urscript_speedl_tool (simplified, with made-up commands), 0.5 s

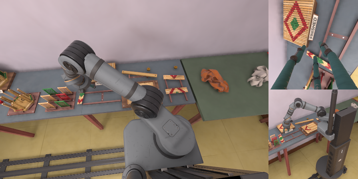R -325 775 472, -4 91 40, 88 23 -42, 58. Base. Head -6 61. Camera 868, 0 87 49, 100 0 0

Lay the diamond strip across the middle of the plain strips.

speedl(in_tool([-0.085, -0.124, 0.055, -0.05, -0.07, -0.08]), a=5)
rq_move(139)
set_base([0.000, 0.000, 0.000])
set_head([0.00, 0.00])
